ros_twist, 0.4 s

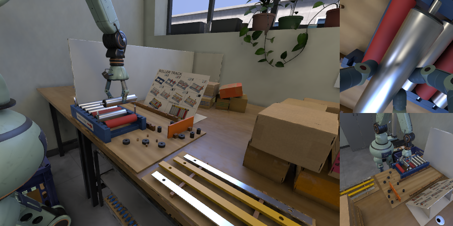R 390 60 903, -1 -7 -100, 1 100 -7, 36, tips 0 -34 146, 17 15 143, -17 15 143. Base. Camera 15 -581 1108, 71 62 -34, 67 -74 6

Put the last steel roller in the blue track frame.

twist: {linear: {x: -0.046, y: 0.026, z: -0.102}, angular: {x: -0.01, y: -0.02, z: 0.00}}
gripper: {position: 0.021}
thumb: {thumb_x: 0.000, thumb_y: 0.000, thumb_z: 0.000}
index: {index_x: 0.000, index_y: 0.000, index_z: 0.000}
middle: {middle_x: 0.000, middle_y: 0.000, middle_z: 0.000}
cmd_vel: {linear: {x: 0.000, y: 0.000}, angular: {z: 0.000}}
